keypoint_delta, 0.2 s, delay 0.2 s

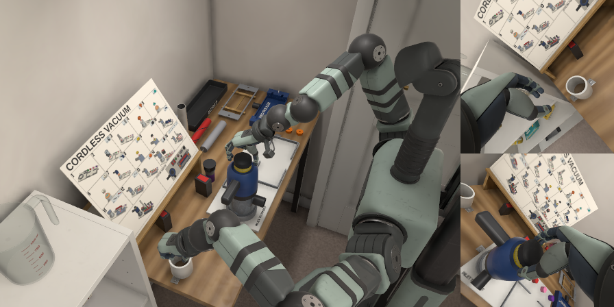R 33 836 799, 2 100 1, -94 2 35, 63, tips 13 1 104, 20 77 105, 6 77 106, -8 34 55. L -139 891 514, 1 100 1, 91 -1 -41, 26, tips 13 -20 105, 20 -58 106, 6 -58 105, -9 -34 55. Base. Camera 1092, 0 71 70, 100 0 0

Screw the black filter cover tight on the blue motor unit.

R500500499502500565497501437t500500500i500500500m500500500r500500500 L499501500505499498496500501t500500500i500500500m500500500r500500500 B500500500
